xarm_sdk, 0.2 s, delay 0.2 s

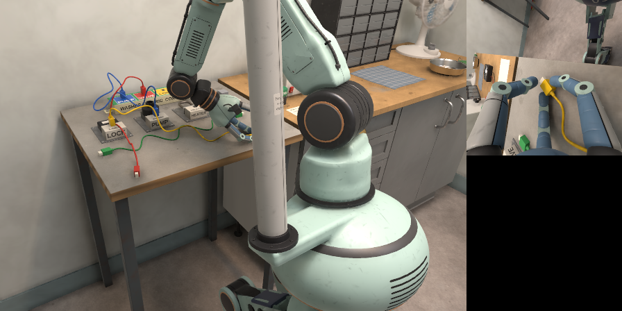R 263 -36 824, -37 -71 -60, 28 53 -80, 24, tips 0 -21 146, 18 8 146, -17 9 146. Base. Camera -489 557 1317, 70 -49 -52, -56 -83 3
arm.set_servo_cartesian([263.5, -36.2, 823.8, -127.2, 0.2, 152.2])
arm.set_gripper_position(143)
arm.move_thumb(0.0, -20.6, 146.4)
arm.move_index(18.1, 8.4, 146.4)
arm.move_middle(-17.2, 8.8, 146.0)
base.move(0.0, 0.0, 0.0)

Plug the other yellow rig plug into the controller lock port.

arm.set_servo_cartesian([263.4, -36.2, 822.8, -127.2, 0.2, 152.2])
arm.set_gripper_position(68)
arm.move_thumb(0.0, -14.7, 146.4)
arm.move_index(13.5, 7.7, 146.2)
arm.move_middle(-12.1, 7.7, 146.5)
base.move(0.0, -0.1, 0.0)
